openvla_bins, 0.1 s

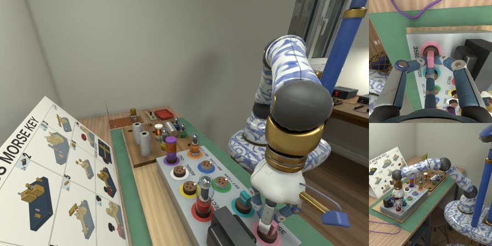R 173 202 351, 2 90 43, -99 -3 11, 7, tips 0 -12 146, 13 7 146, -6 3 145. Base. Camera 434, 1 -90 -44

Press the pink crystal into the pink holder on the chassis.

128 126 127 128 128 128 0 128 128 128 128 128 128 128 128 128 128 128 128
